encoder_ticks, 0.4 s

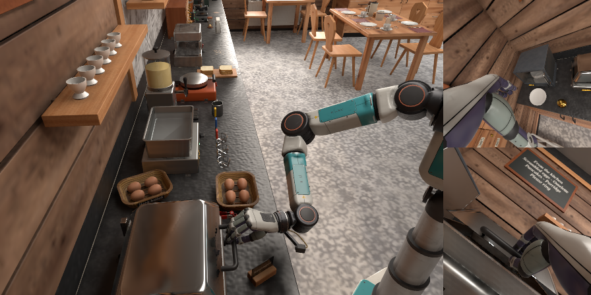R joints 37 60 -71 100 -37 -81 113, 564 -424 1084, 65 -49 -58, 46 -35 82, 4, tips 16 38 121, 21 59 122, 4 55 123, -12 55 119, -28 57 108. L joints 130 12 -81 66 -92 100 -126, 522 -9 1595, 0 0 -100, -100 0 0, 93, tips 15 10 122, 21 -103 119, 4 -105 123, -13 -106 119, -28 -101 98. Torso joints 597. Camera 1013 -53 1819, -60 -55 -58, -67 74 -1
2474,2726,1242,3189,1630,1127,3329,4,16,38,121,21,59,122,4,55,123,-12,55,119,-28,57,108,3529,2188,1130,2796,1007,3188,609,93,15,10,122,21,-103,119,4,-105,123,-13,-106,119,-28,-101,98,597

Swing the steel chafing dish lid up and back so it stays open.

2535,2787,1277,3267,1700,1140,3250,0,18,59,112,21,53,120,4,49,120,-12,52,118,-27,56,108,3529,2192,1131,2803,1007,3188,612,93,15,10,122,21,-103,119,4,-105,123,-13,-106,119,-28,-101,98,598
